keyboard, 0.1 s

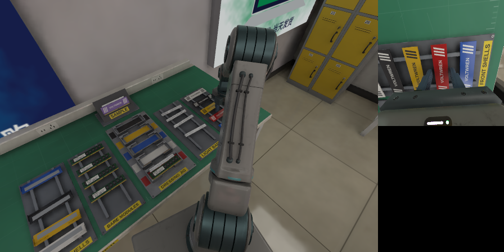R 159 652 657, 0 100 1, 64 1 -77, 44. Base. Camera 674, 0 76 65, 100 0 0

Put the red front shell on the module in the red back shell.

> x21
